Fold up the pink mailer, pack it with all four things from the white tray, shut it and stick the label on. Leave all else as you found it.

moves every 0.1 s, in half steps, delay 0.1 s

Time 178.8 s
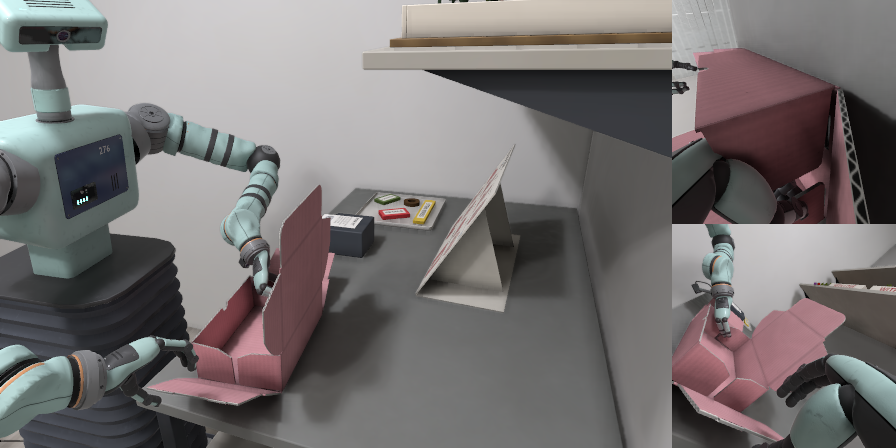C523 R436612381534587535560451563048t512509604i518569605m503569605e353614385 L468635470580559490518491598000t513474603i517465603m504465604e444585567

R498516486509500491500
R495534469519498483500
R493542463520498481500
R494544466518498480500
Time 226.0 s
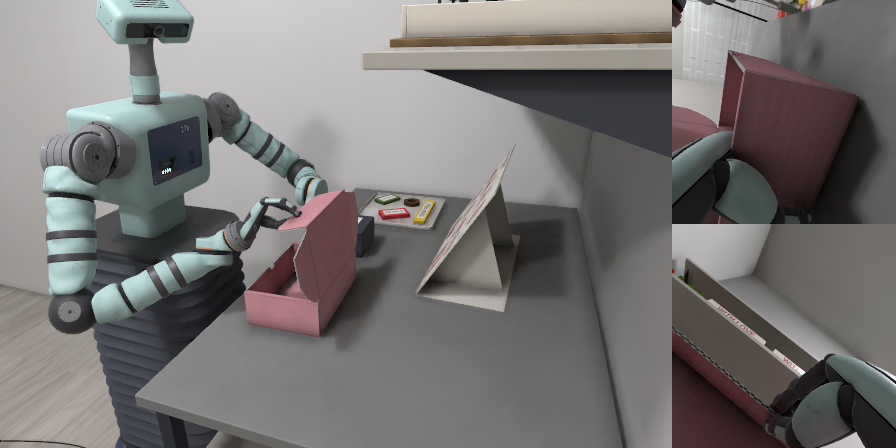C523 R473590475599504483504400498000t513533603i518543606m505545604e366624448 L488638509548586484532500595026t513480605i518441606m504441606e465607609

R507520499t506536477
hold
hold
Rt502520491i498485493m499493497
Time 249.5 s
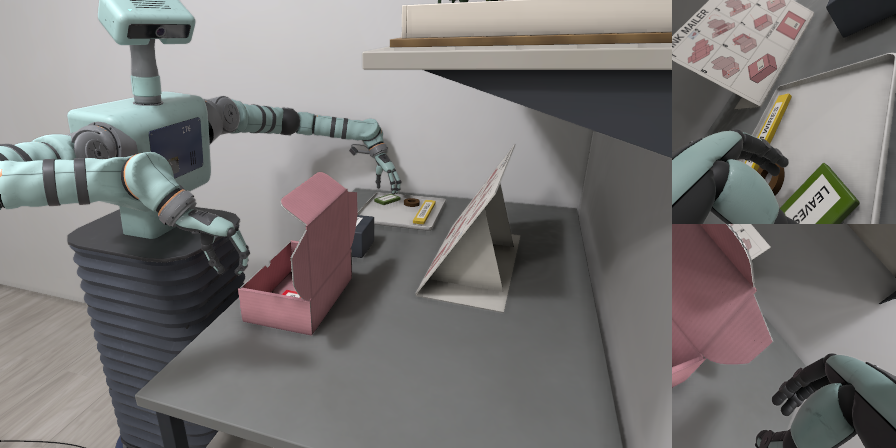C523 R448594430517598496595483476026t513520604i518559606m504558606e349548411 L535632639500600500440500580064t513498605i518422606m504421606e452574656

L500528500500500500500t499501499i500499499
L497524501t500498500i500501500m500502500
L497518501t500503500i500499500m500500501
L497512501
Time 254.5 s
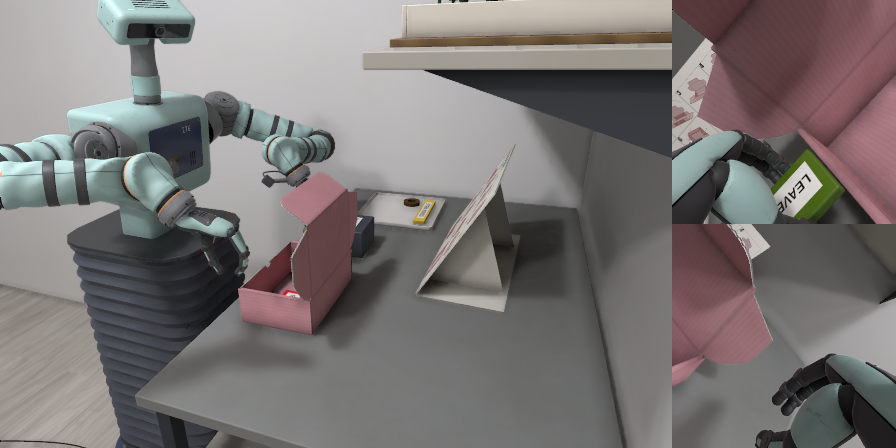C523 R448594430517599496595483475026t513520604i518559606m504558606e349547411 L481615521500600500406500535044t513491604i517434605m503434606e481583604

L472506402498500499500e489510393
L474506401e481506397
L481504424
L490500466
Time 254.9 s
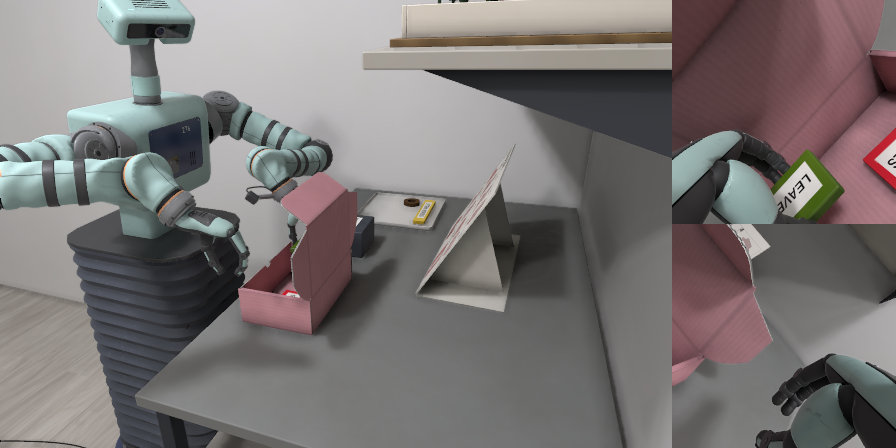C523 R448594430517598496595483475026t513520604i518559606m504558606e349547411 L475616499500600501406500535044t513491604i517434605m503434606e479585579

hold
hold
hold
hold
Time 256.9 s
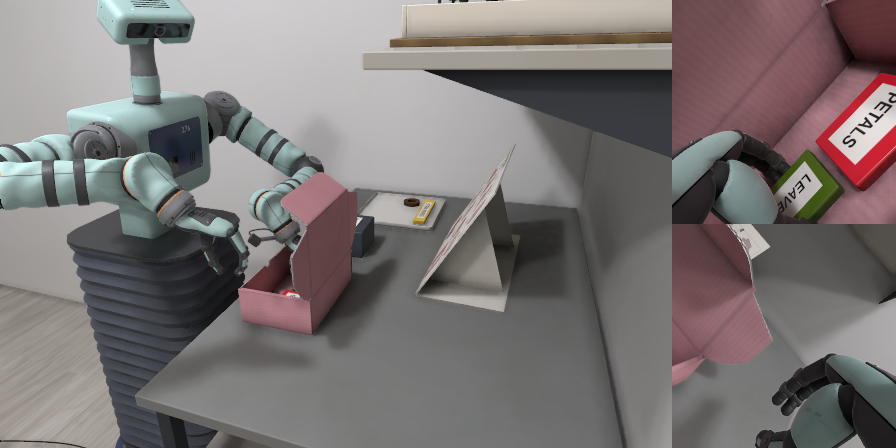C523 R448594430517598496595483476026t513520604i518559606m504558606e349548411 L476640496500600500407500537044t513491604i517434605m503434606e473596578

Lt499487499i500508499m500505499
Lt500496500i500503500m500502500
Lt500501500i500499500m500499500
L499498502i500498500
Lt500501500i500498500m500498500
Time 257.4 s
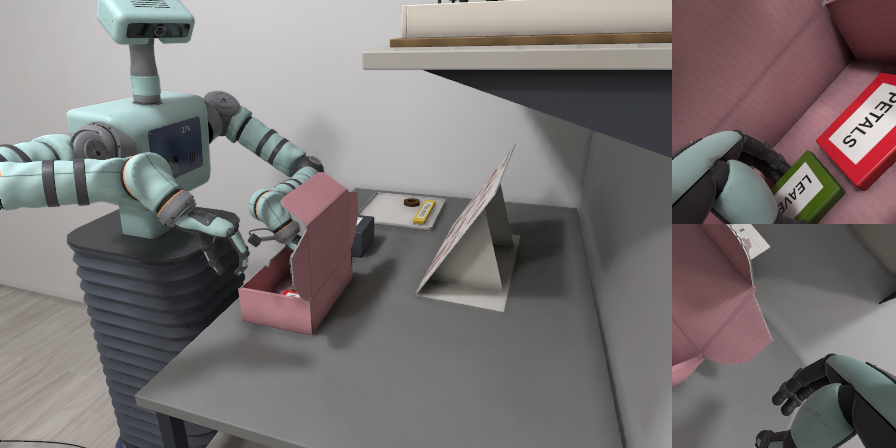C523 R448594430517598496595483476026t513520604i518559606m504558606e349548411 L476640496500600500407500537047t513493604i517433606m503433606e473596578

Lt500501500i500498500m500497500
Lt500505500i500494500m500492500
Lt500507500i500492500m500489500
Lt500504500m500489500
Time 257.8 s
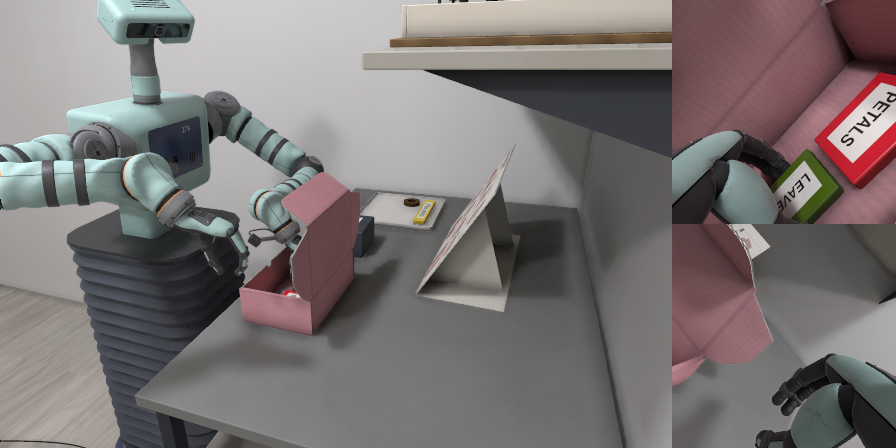C523 R448594430517598496595483476026t513520604i518559606m504558606e349548411 L476640496500600500407500537055t513496605i517428606m503428605e473596578

Lt500501500m500492499
L498490504t500499500
L497452505m501500500e512480497
L497410510m500503501e522464495
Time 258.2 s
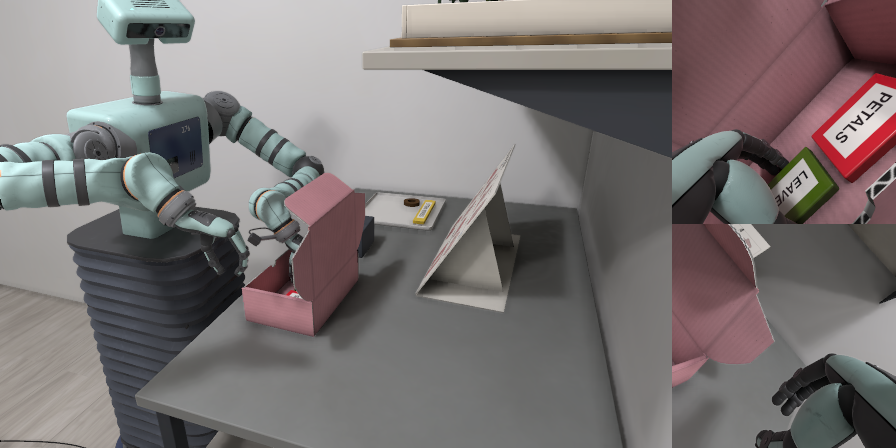C523 R448594430517598496595483476026t513520604i518559606m504558606e349548411 L476638497500600500407500537064t513498605i518424606m503419605e473596578

L502398528m500504501
L507406550m500503500
L515424574
L522446593
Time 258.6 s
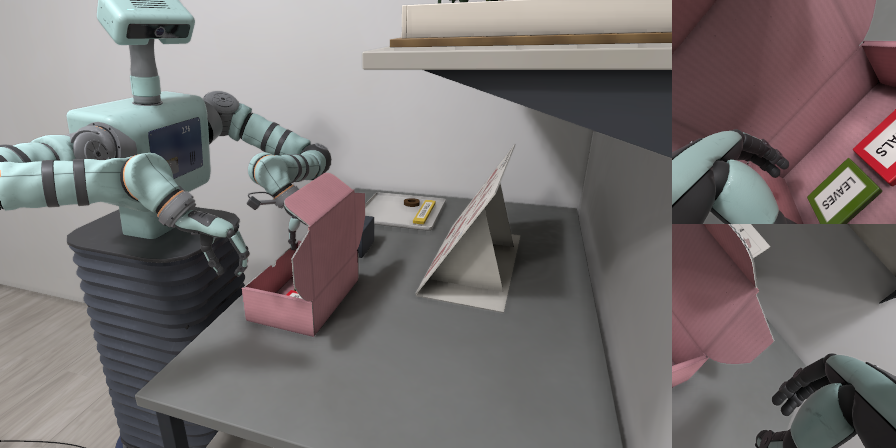C523 R448594430517598496595483476026t513520604i518559606m504558606e349547411 L477618504500600499407500537062t513498605i518424606m503423605e478589582

L528470602
L534486605
L542496602
L550500599
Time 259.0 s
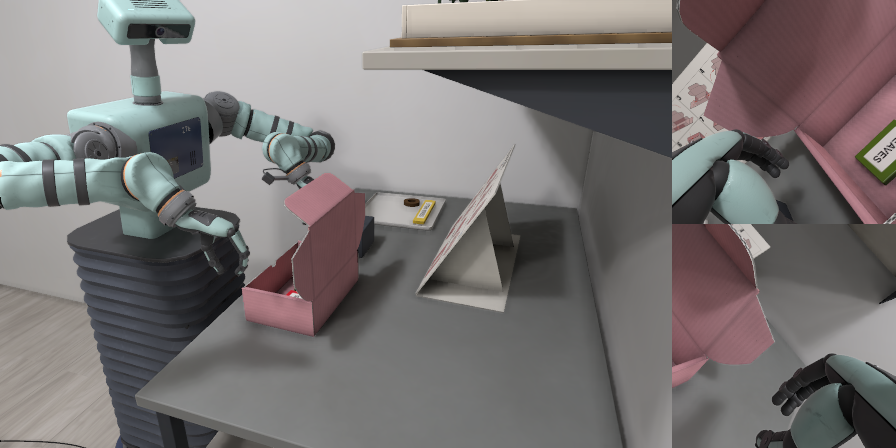C523 R448594430517598496595483476026t513520604i518559606m504558606e349547411 L483613526500600499407500537062t513498605i518424606m504423605e481584603

L556500596503498499500
L562500592
L567498588
L570498585e460480578
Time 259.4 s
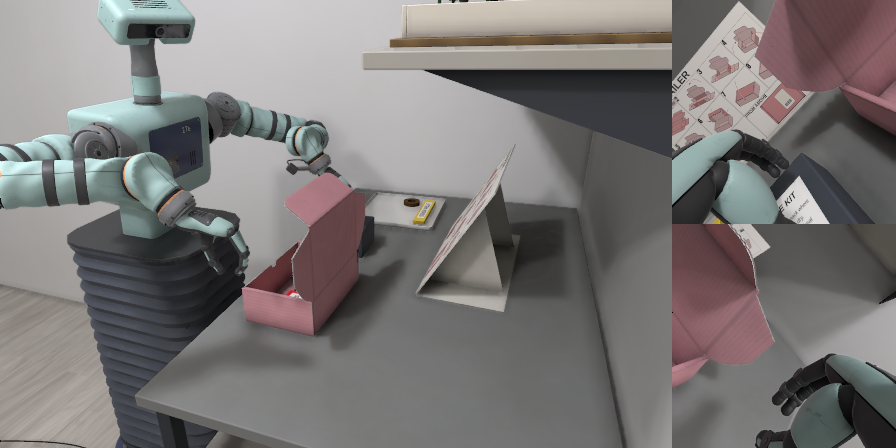C523 R448594430517598496595483476026t513520604i518559606m504558606e349547411 L496613546500600500407500537062t513498605i518424606m504423605e475580627

L575498580500498500500
L578498578
L579498576
L580498574
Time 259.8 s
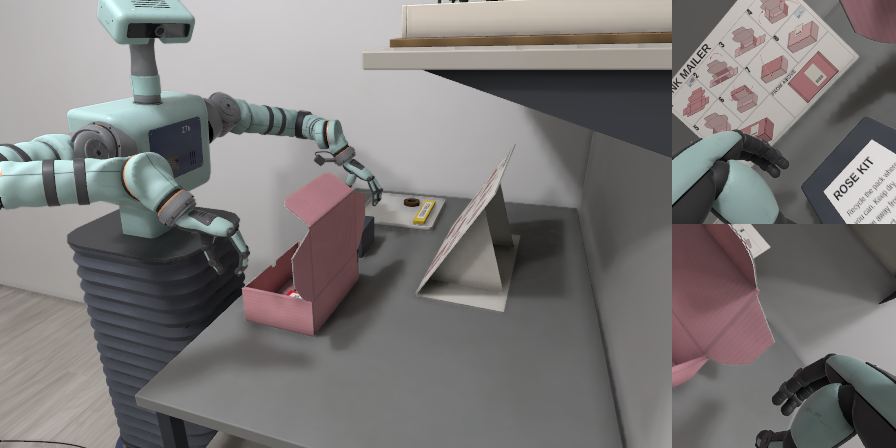C523 R448594430517598496595483476026t513520604i518559606m504558606e349548411 L513613564499600500407499536062t513498605i518424606m504423605e467575642

L580498574
L580498574
L579500571
L582500570501498498500
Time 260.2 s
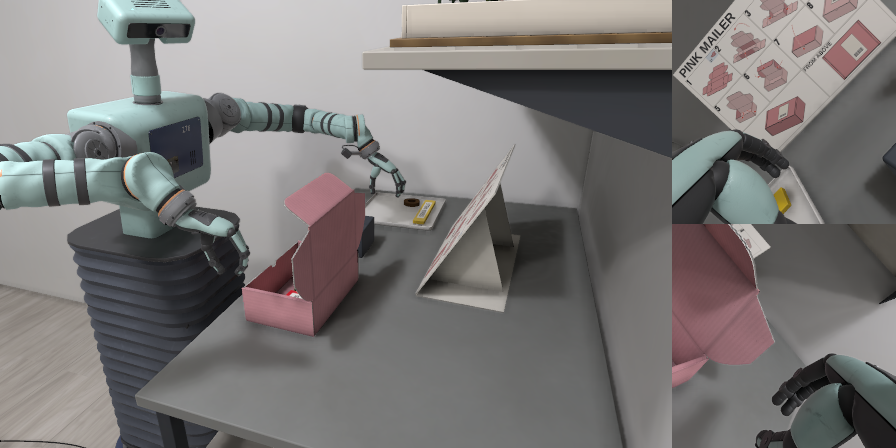C523 R448594430517598496595483476026t513520604i518559606m504558606e349548411 L531614581499600500407499536062t513498605i518424606m504423605e463571647

L582502570
L580508569
L578516569
L574528567
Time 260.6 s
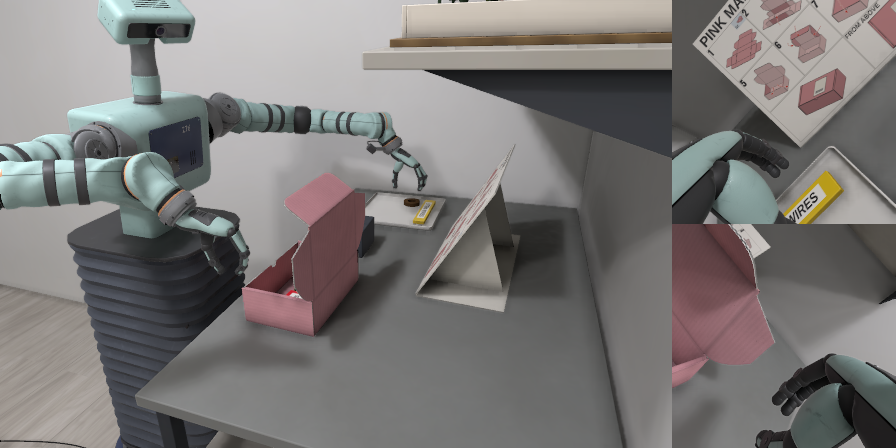C523 R448594430517598496595483476026t513520604i518559606m504558606e349548411 L549615597499600500406499535062t513498605i518424606m504423605e465572645

L564552555
L549566541
L525544521
L505514504
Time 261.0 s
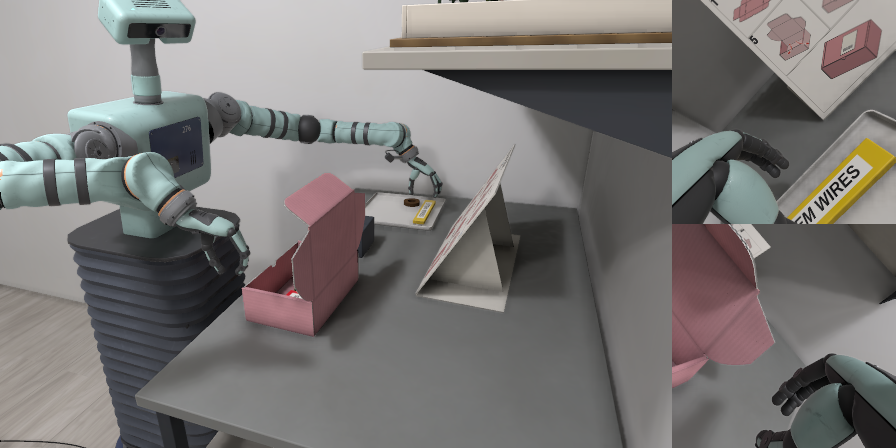C523 R449594430517598496595483476026t513520604i518559606m504558606e349547411 L562627608499600500406499535062t513498605i517424606m504423605e470578637

hold
hold
hold
hold
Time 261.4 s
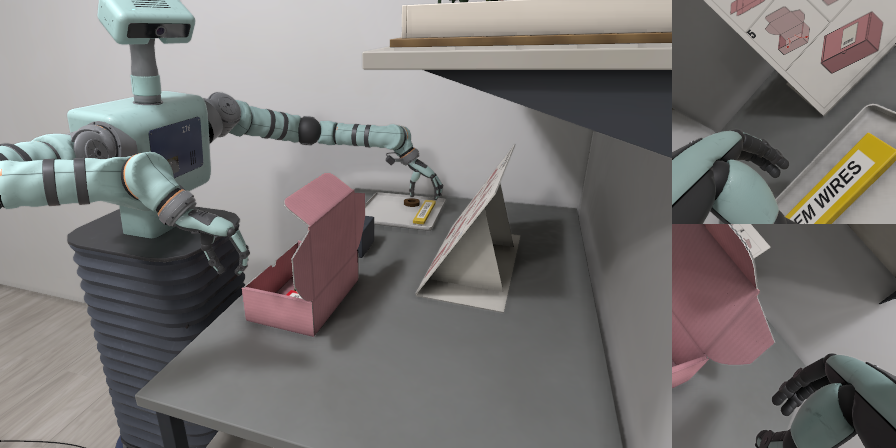C523 R448594430517598496595483476026t513520604i518559606m504558606e349547411 L562627608500600500406500535062t513498605i518424606m504423605e470579636

L497498496
L497498496
hold
hold
L498506499t500497500i500502500m500503500
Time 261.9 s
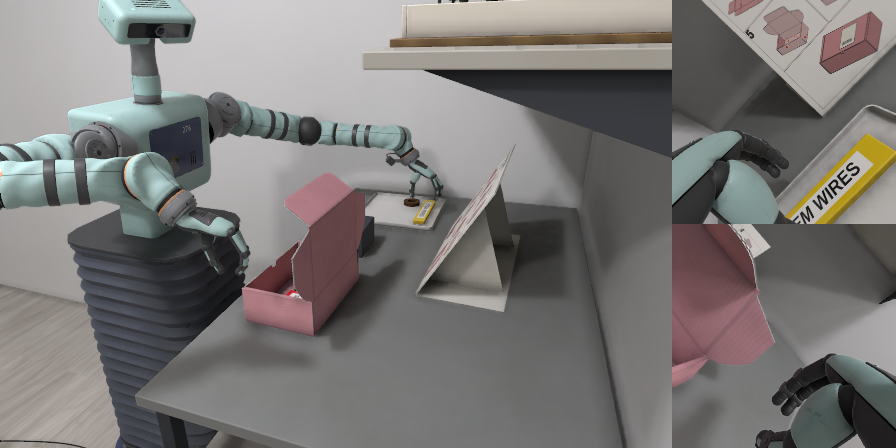C523 R449594430517598496595483476026t513520604i518559606m504558606e349547411 L562628608500600500406500535062t513498605i517424606m504423605e470579635

L498516499t500495500i500504500m500505500
L500520500t500495500m500505500
L500520500t500496500i500504500
L500520500500502500500t500496500i500502500
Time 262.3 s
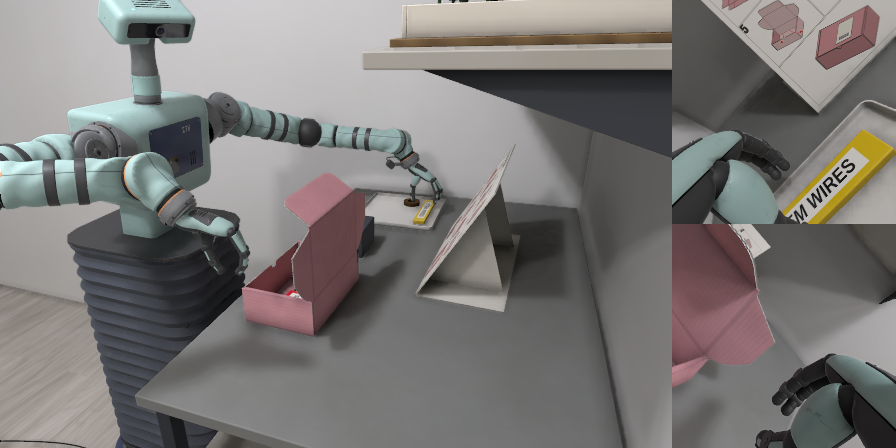C523 R448594430517598496595483476026t513520604i518559606m504558606e349547411 L562631608500600500406500535054t513494605i517427606m504428605e470580634

L500520500t500499500m500501500
L498520499t500496500i500502500m500502500
L497522501t500501500i500501500m500501500
L498518499t500501500
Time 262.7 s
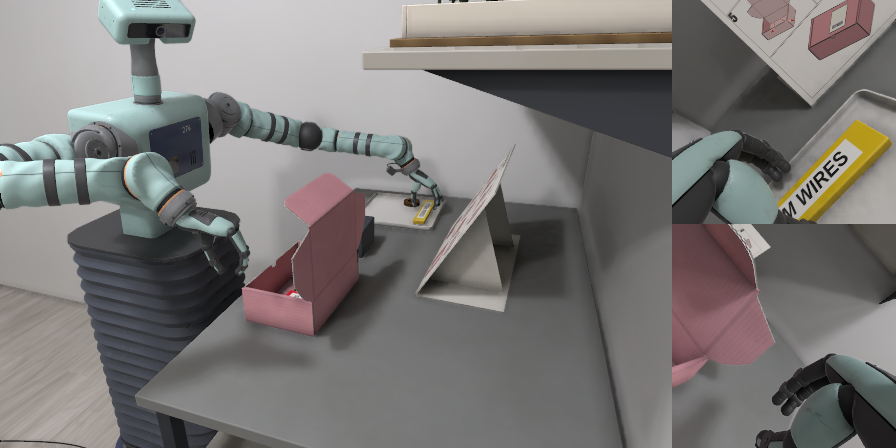C523 R449594430517598496595483476026t513520604i518559606m504558606e349547411 L563636608500600500407500536049t513491605i517429606m504429605e471583632

L498512499
hold
hold
hold
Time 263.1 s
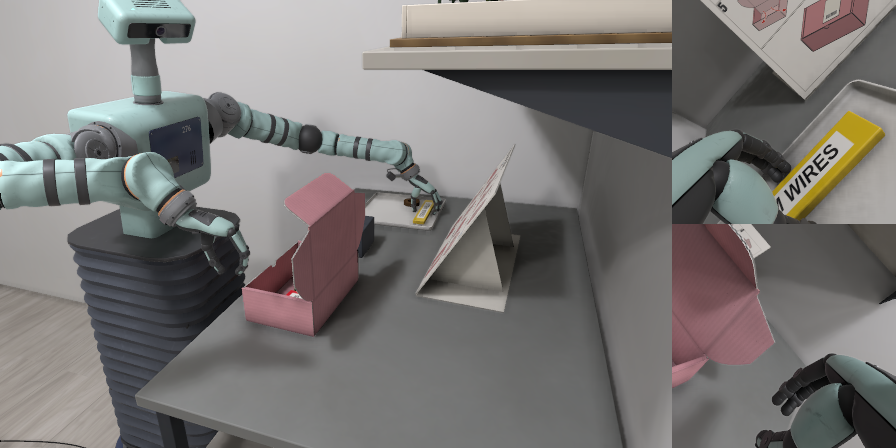C523 R449594430517598496595483476026t513520604i518559606m504558606e349547411 L563640607500600500407500536049t513492605i517430606m504430605e471584631

hold
hold
L499496502
hold
L497496501
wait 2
L497496501t500497500i500502500m500503500
Lt500495500i500504500m500505500
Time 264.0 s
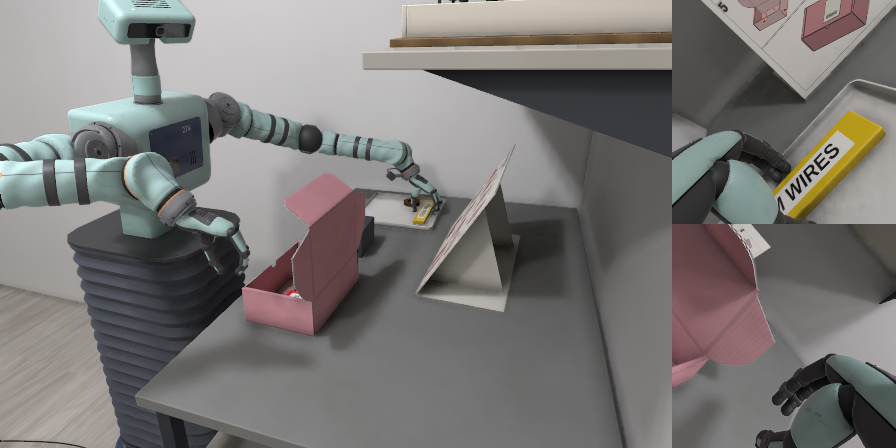C523 R448594430517598496595483476026t513520604i518559606m504558606e349547411 L563640608500600500407500536049t513492605i517430606m504430605e471584631

Li500504500m500505500
Lt500496500i500505500m500505500
Lt500496500i500505500m500505500
Lt500496500i500506500m500505500
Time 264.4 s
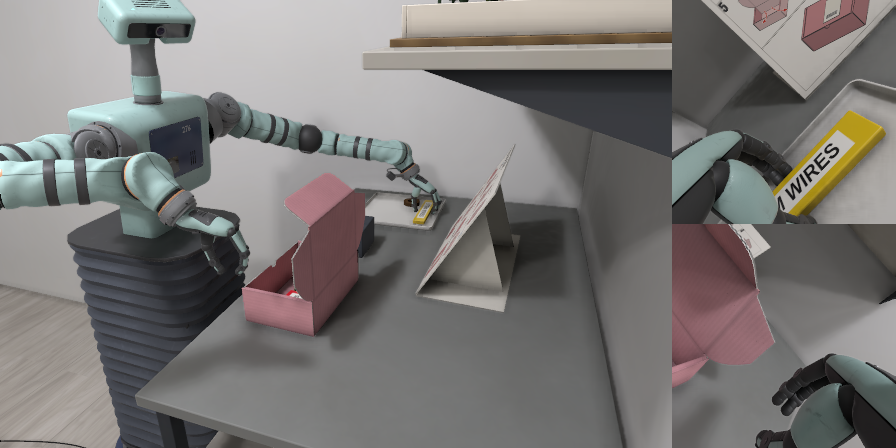C523 R448594430517598496595483476026t513520604i518559606m504558606e349547411 L563640608500600500407500536040t513487605i517434606m504435605e471584631

Lt500496500i500506500m500505500
Lt500501500i500506500m499500500
Lt500496499i500503499m500501499
Lt501489498i500505498m500503499
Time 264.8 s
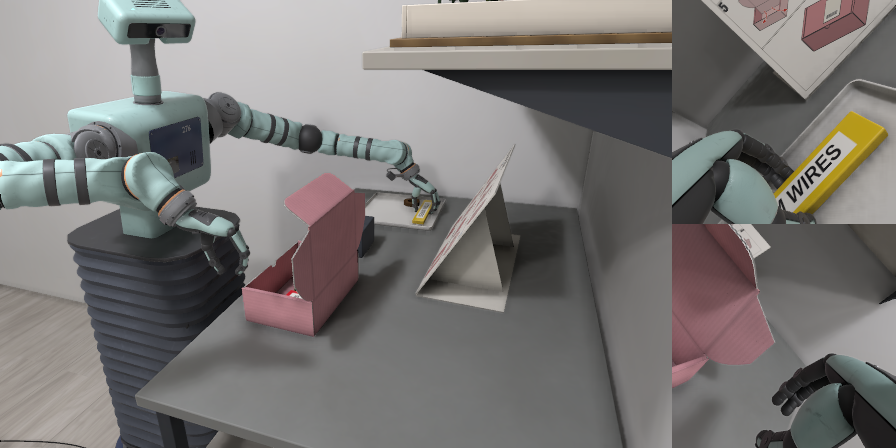C523 R448594430517598496595483476026t513520604i518559606m504558606e349547411 L563640608500600500407500536033t513486605i517440606m503439606e471584631

Lt501482496i500508497m500505498
Li500510498
L497494501t501483497i500511498m500506499
L497480501t501484497
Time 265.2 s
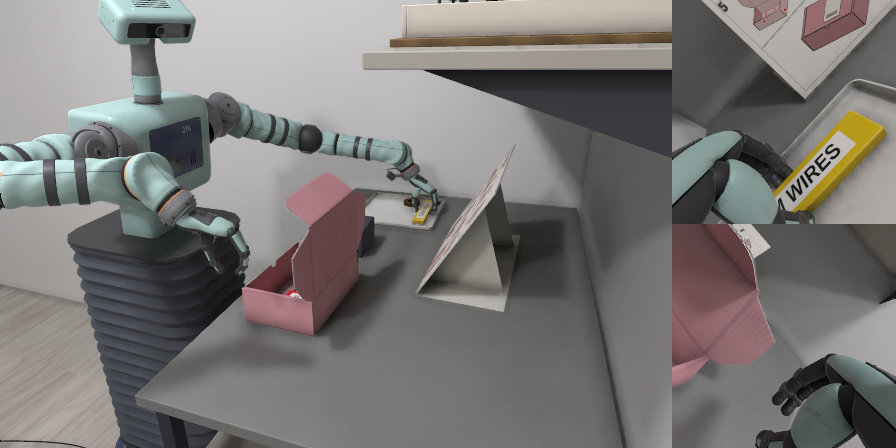C523 R449594430517598496595483476026t513520604i518559606m504558606e349547411 L563640608500600500407500536031t513483604i518440605m503440605e471584631

L496462498
L487432489
L475410479
L456412463
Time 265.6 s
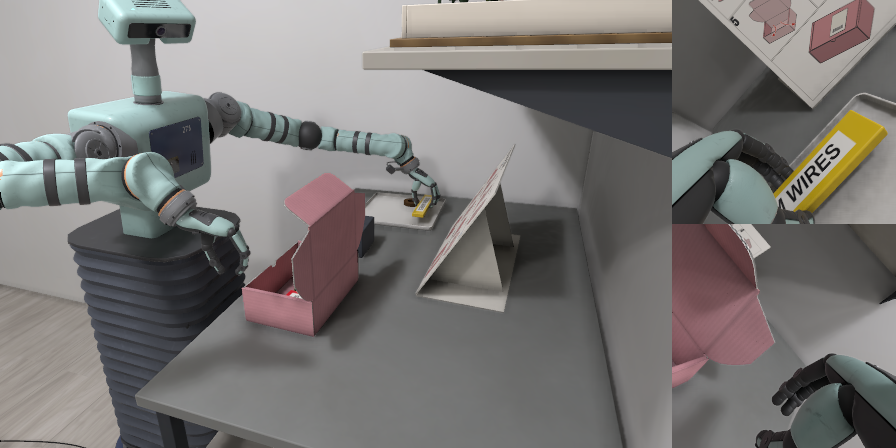C523 R449594430517599496595483476026t513520604i518559606m504558606e349547411 L562632607500600500407500536030t513483604i518441605m503440605e470581634

L441428447
L431448436
L425466431498502499500
L422478427
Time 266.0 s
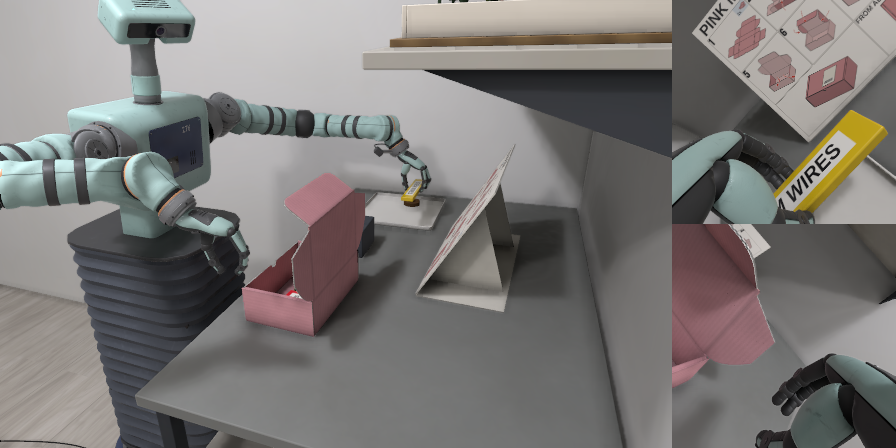C523 R448594430517598496595483476026t513520604i518559606m504558606e349547411 L551617596500600501407500536030t513483604i518441605m503440605e466574643

L420486426499502502500
L420490426
L420492426
L420494426499502502500
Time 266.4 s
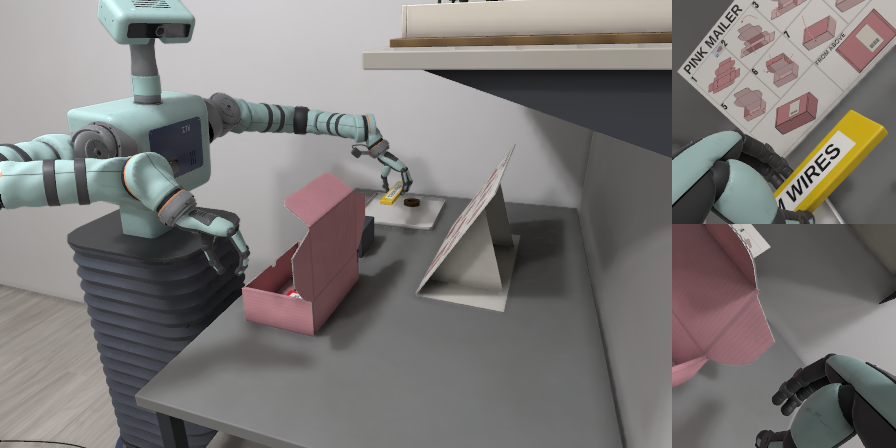C523 R448594430517599496595483476026t513520604i518559606m504558606e349548411 L534614580501600501407501537030t513483604i518441605m503440605e464572645

L420498426
L420498426
L421496424
L425498422499502502500
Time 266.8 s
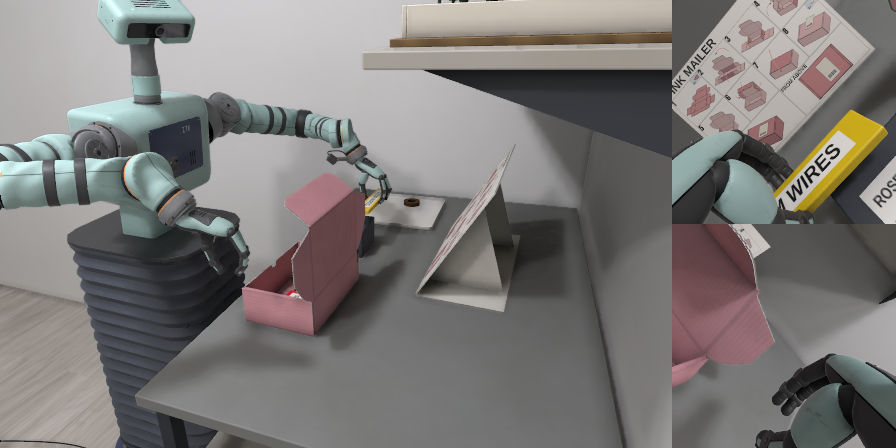C523 R448594430517598496595483476026t513520604i518559606m504558606e349548411 L517613563501600501407500537030t513483604i518441605m503440605e467575641

L427498421
L430498420
L431500418
L436500416500502500500
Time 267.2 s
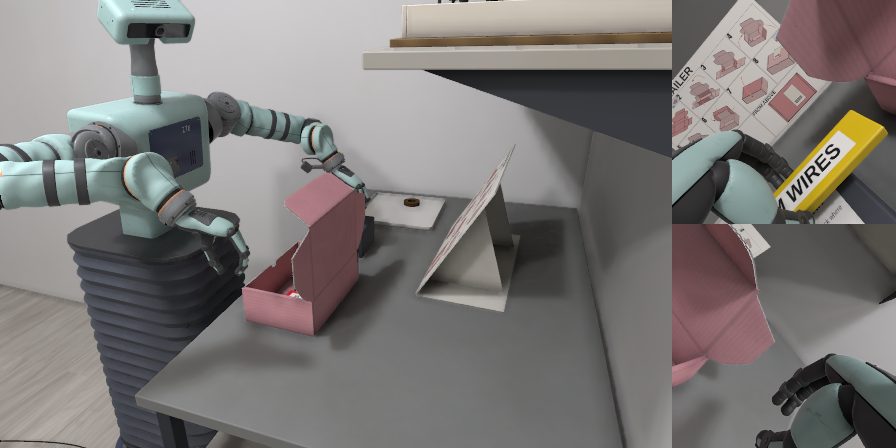C523 R448594430517598496595483476026t513520604i518559606m504558606e349548411 L501613545500600500407500538030t513483604i518441605m503440605e474580628

L442500412
L446500410
L448502409497502501500
L452502406
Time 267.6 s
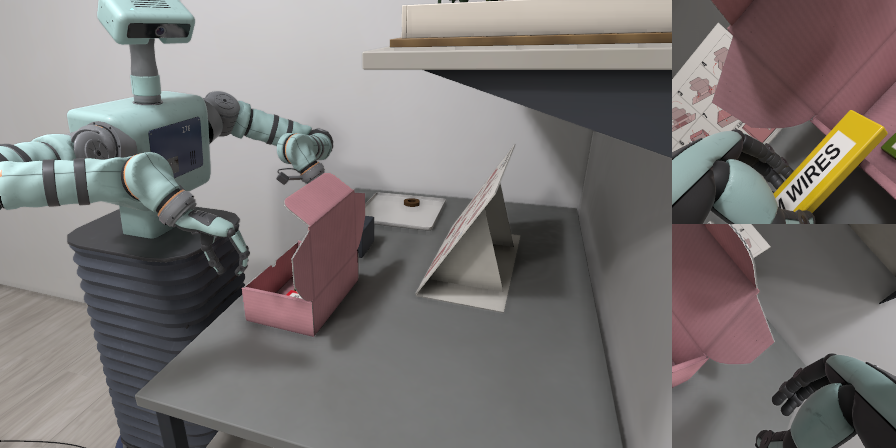C523 R448594430517599496595483476026t513520604i518559606m504558606e349548411 L489614525500600501408500539030t513483604i518441605m503440605e480584607

L457502404e495514391
L462502404e485510393
L464504403
L464504403
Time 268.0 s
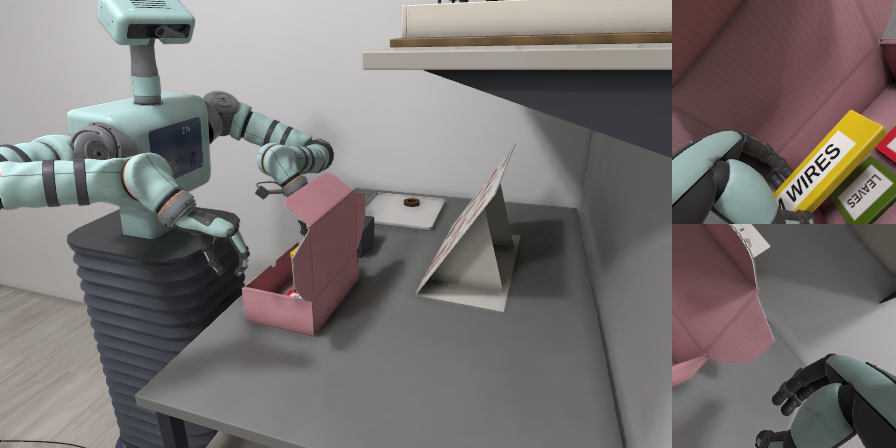C523 R448594430517599496595483475026t513520604i518559606m504558606e349547411 L480616503500600500408500539030t513483604i518441605m503440605e480586583

L467504411
L481500447
L494498484
L501496503
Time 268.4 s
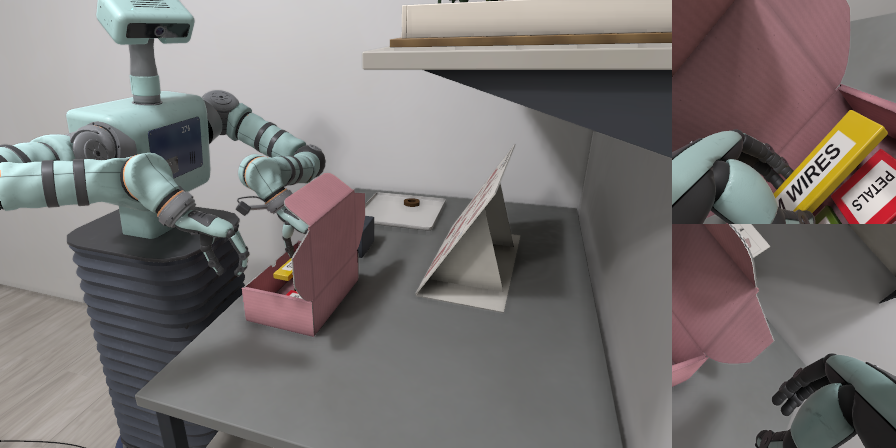C523 R448594429517598496595483475026t513520604i518559606m504558606e349548411 L474617485500600501408500539030t513483604i518441605m503440605e475585565

hold
hold
L499498502500500500500
L499514502
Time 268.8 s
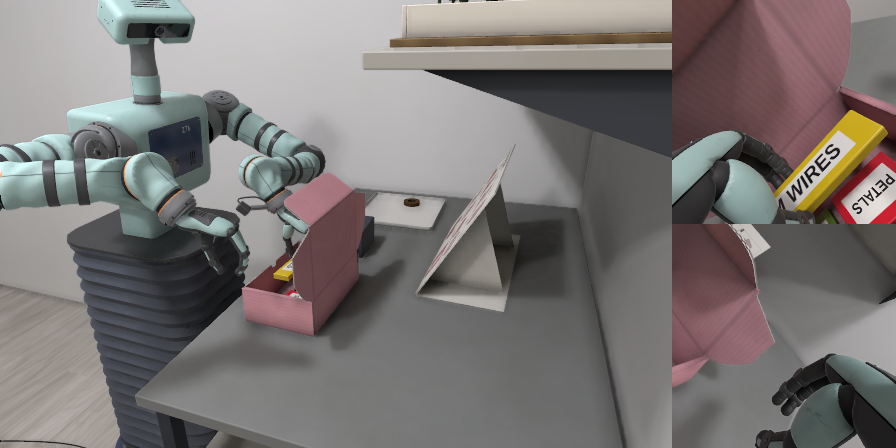C523 R448594430517598496595483476026t513520604i518559606m504558606e349548411 L474617485500600500408500539030t513483604i518441605m503440605e475585565

L503540504500504500500t502484496m501506497
L504560506
L502566505
L498556504
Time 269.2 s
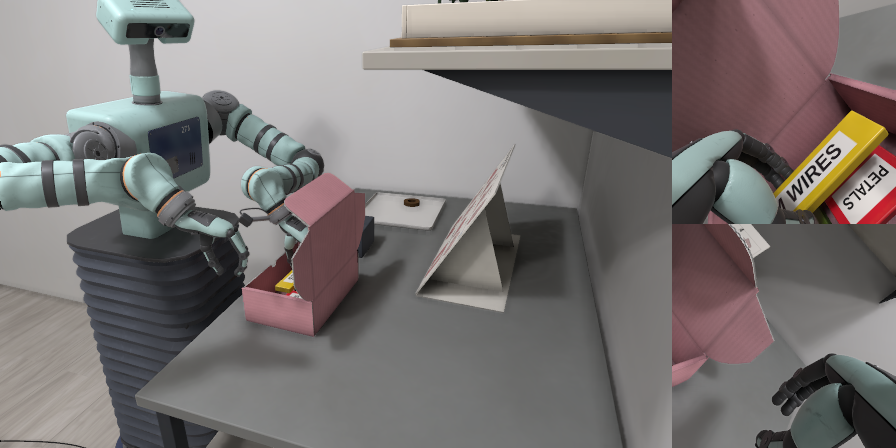C523 R448594430517598496595483476026t513520604i518559606m504558606e349548411 L475625485500600500409500541030t514484604i518441605m504440605e473589567

L498540504
L499524502
L499512502
L498504504
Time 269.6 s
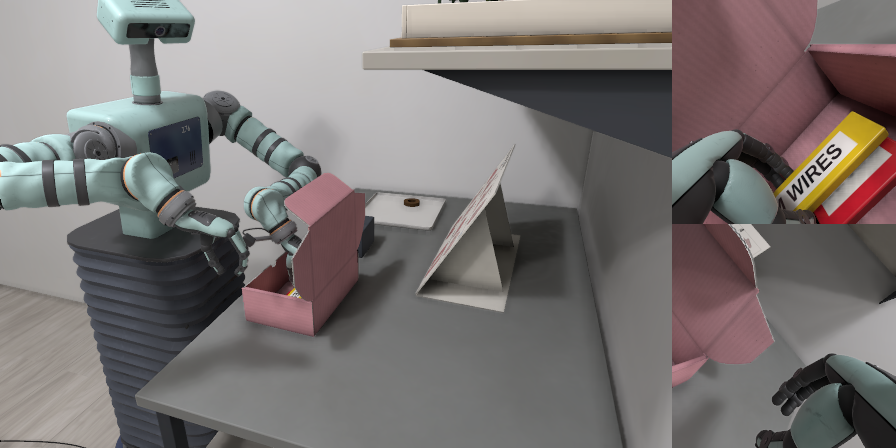C523 R448594430517598496595483476026t513520604i518559606m504558606e349548411 L475636485500600500409500541030t514484604i518441605m504440604e471594568

hold
hold
L499496502
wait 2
L500496504
hold
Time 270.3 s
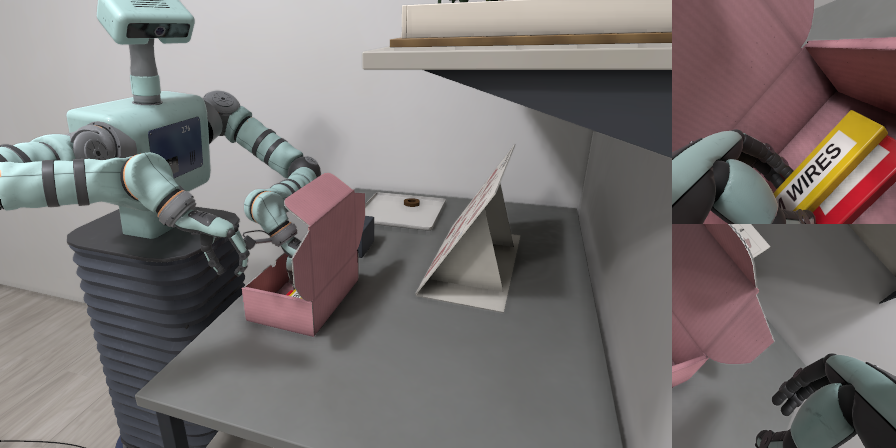C523 R448594430517598496595483476026t513520604i518559606m504558606e349548411 L475637485500600500409500541030t514483604i518441605m504440604e471594568

hold
L499498502
hold
Lt500492499i499505499m500503500
Lt501500500i500500501m500501500
Lt500501500i500499500m500499500
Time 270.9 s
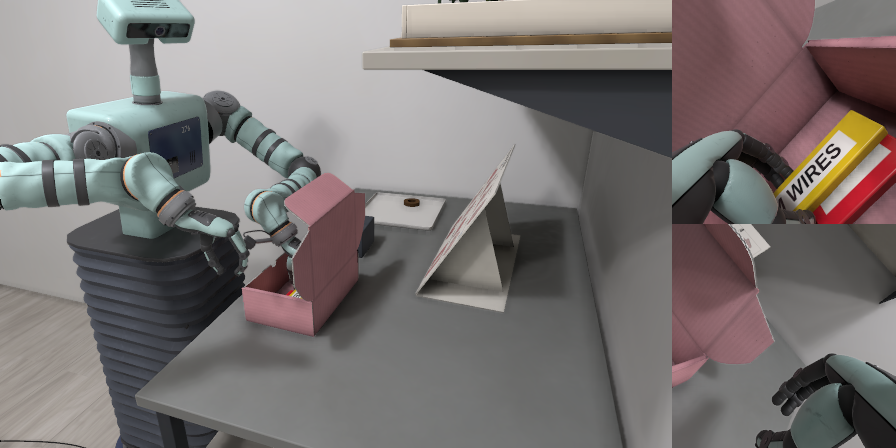C523 R448594430517598496595483476026t513520604i518559606m504558606e349548411 L475637485500600500409500541031t514484604i518441605m504440605e471594568

Lt500501500i500499500m500498500
Lt500501500i500498500m500498500
Lt500502500i500497500m500497500
Lt499508500i500490500m500492500
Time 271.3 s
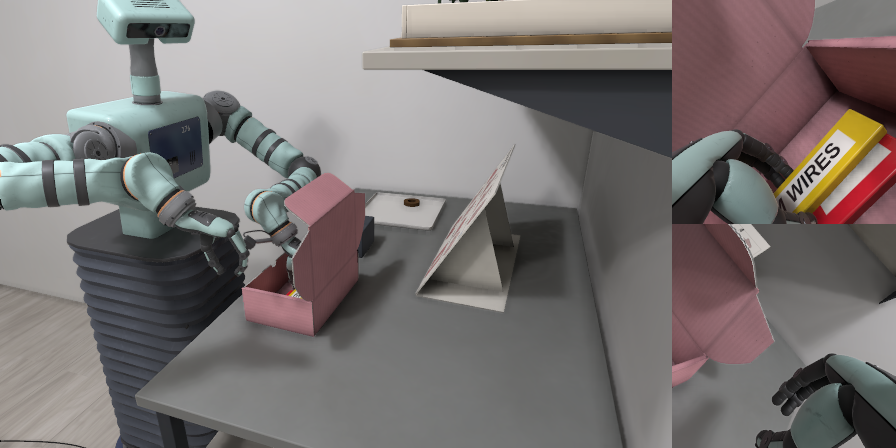C523 R448594430517598496595483476026t513520604i518559606m504558606e349548411 L475637485500600500409500541035t514486604i518438606m504438605e471594568

Lt499513500i500486499m500486500
Lt499513500i500485499m500486500
hold
Lm499495500
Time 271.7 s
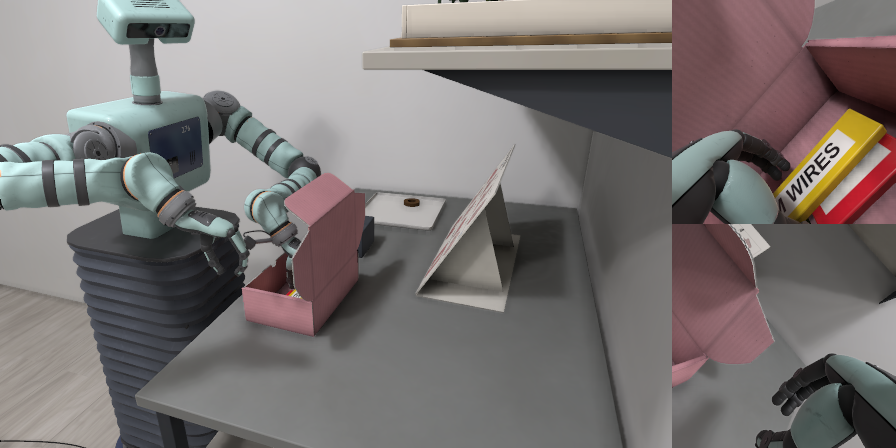C523 R448594430517598496595483476026t513520604i518559606m504558606e349548411 L475637485500600500409500541060t513497605i518425605m504425605e471594568

Li500499500
L498472504
L497430507e516472494
L501408525
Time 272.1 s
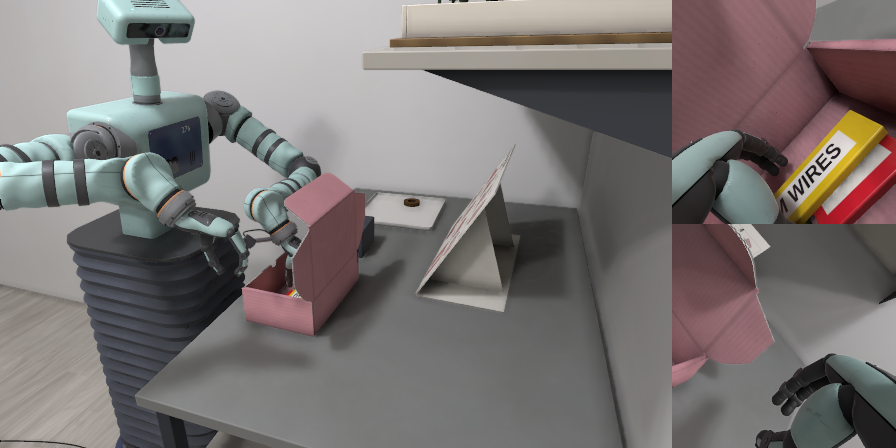C523 R448594430517598496595483476026t513520604i518559606m504558606e349548411 L475634485500600500409500541069t513501604i518420605m503420605e471593568

L510412549
L519428571
L526450590502498501500
L530470599502496501500
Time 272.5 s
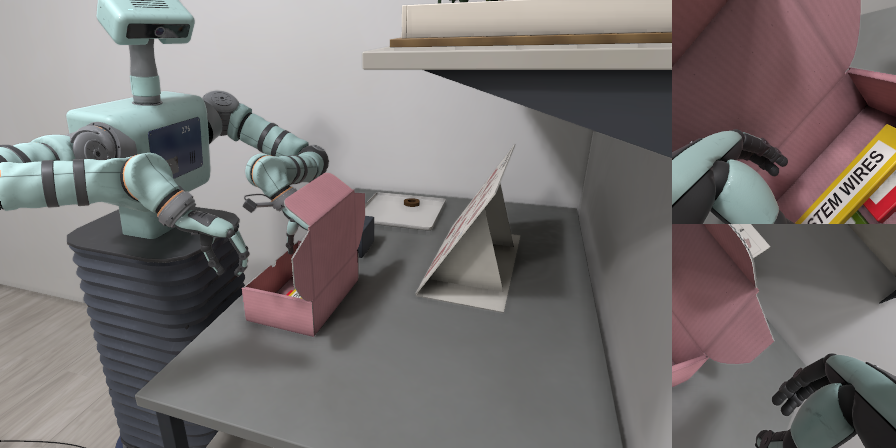C523 R448594430517598496595483476026t513520604i518559606m504558606e349547411 L477617494500600499409500541069t513502604i518420605m503420605e478587575

L534484601
L537494602
L540498601503496499500
L544500599
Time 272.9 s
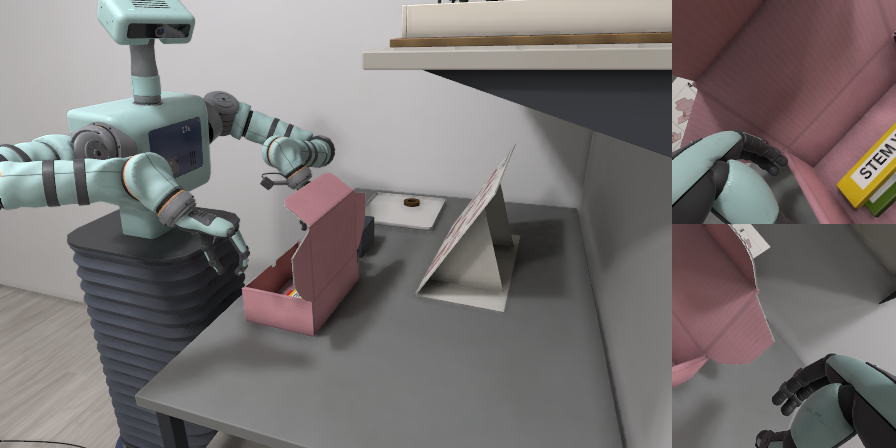C523 R448594430517598496595483476026t513520604i518559606m504558606e349547411 L484613516500600499408500540069t513502604i518420605m503420605e481585597

L546500598500498500500
L549500597500496500500
L550498595
L553498592
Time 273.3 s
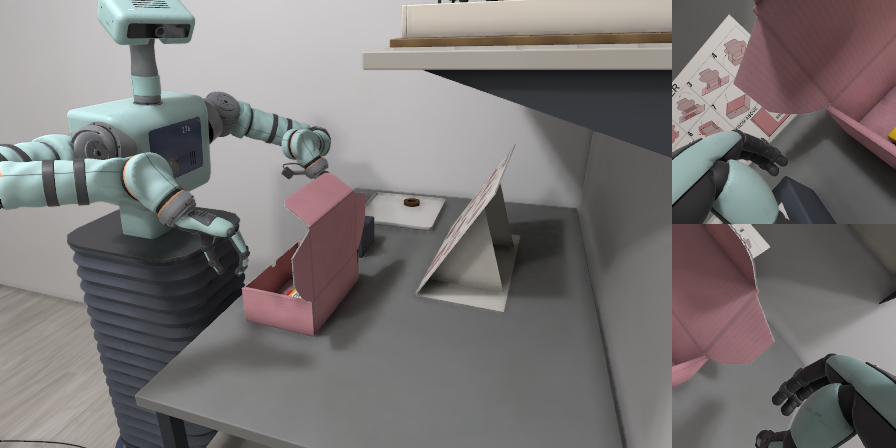C523 R448594430517598496595483476026t513520604i518559606m504558606e349547411 L494613537500600500407500537069t513502604i518420605m503420605e477583620

L554498590500498500500
L556498591500496500500
L557498589
L558498588501496498500
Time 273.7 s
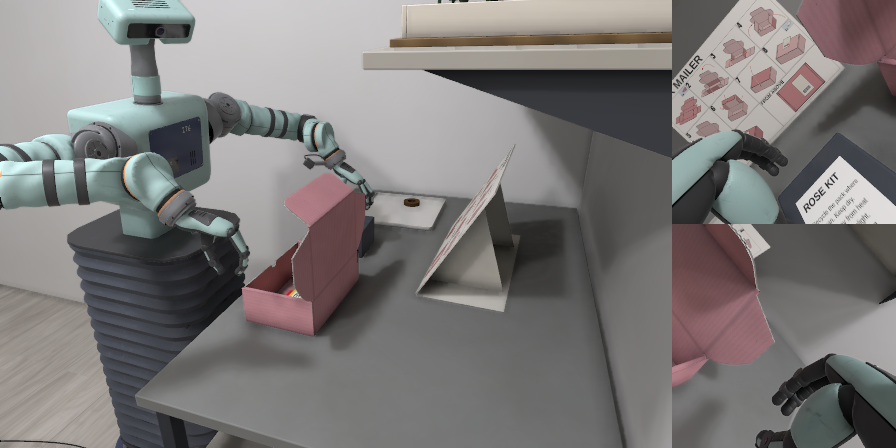C523 R448594430517598496595483476026t513520604i518559606m504558606e349547411 L506613557500600500407500536069t513502604i518420605m503420605e468576639

L558498588
L560498589e469474536
L560496587500496500500e473480529
L559498586
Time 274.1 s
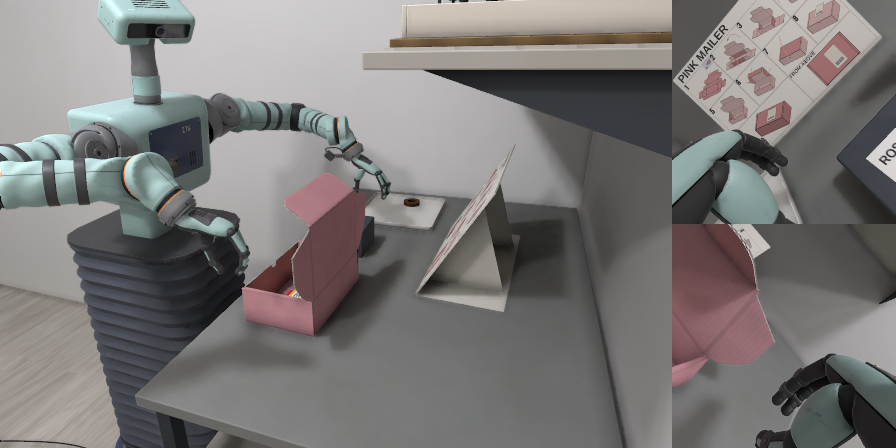C523 R448594430517598496595483476026t513520604i518559606m504558606e349548411 L519613577500600500406500534069t513502604i518420605m503420605e460569650

L559500586
L559500586501498498500
L559500586503496499500
L559502586
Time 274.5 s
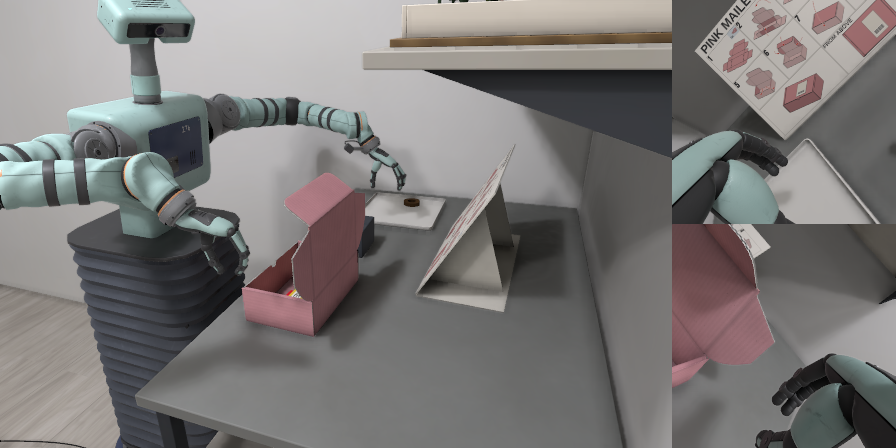C523 R448594430517598496595483476026t513520604i518559606m504558606e349548411 L532614596500600499405500532069t513502604i518420605m503420605e456565654

L559504586501496498500
L558510583
L556520582500498500500
L551540573500498500500
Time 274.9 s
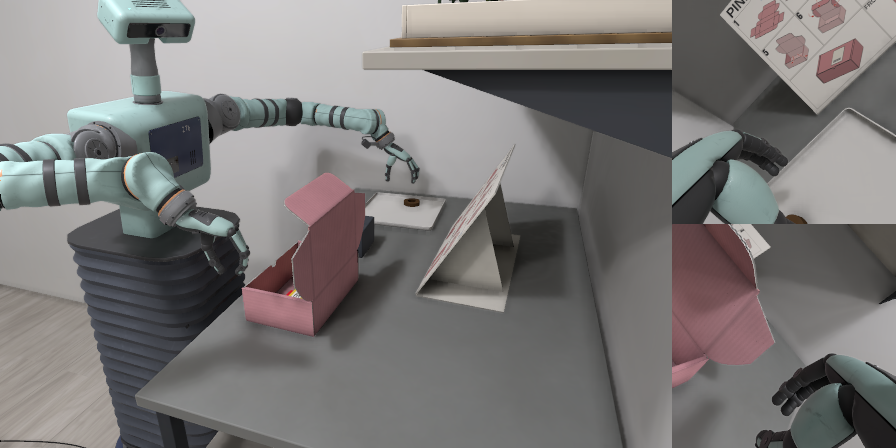C523 R448594430517598496595483476026t513520604i518559606m504558606e349548411 L545615615500600500405500530069t513502604i518420605m503420605e457567654

L542562560
L526558539
L509528513
L500504500
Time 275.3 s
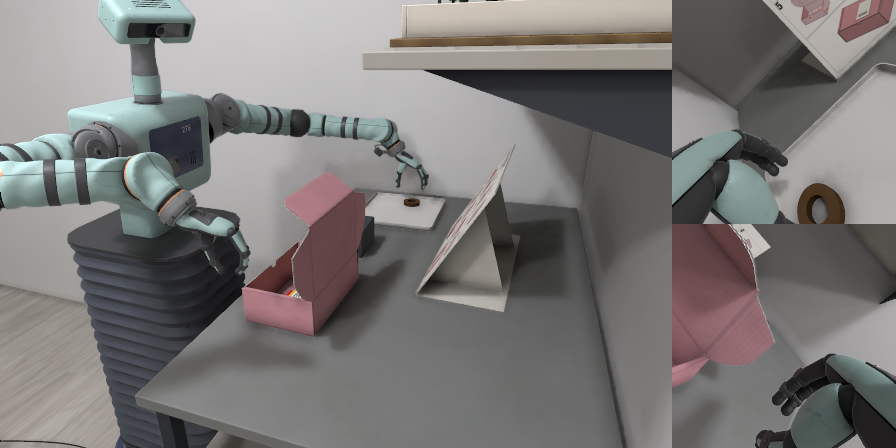C523 R449594430517598496595483476026t513520604i518559606m504558606e349548411 L555627629499600499404500529069t513502604i518420605m503420605e461575648

hold
hold
hold
hold
